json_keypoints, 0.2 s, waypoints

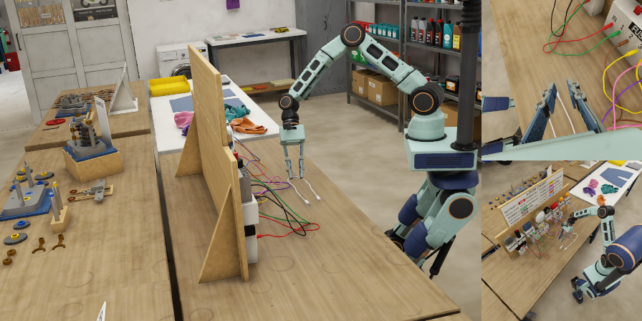R 515 151 124, -11 56 -82, 98 19 0, 28. Base. Camera 299 1942 855, 22 -91 -34, -98 -20 -10
{"arm": {"points": [528.0, 82.8, 222.4, 491.8, 146.1, 124.1, 538.4, 155.1, 124.2]}, "base": [0.0, 0.0, 0.000]}

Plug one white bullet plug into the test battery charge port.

{"arm": {"points": [517.3, 90.4, 205.4, 472.2, 147.6, 107.1, 517.0, 163.4, 107.2]}, "base": [0.2, 0.1, 0.000]}
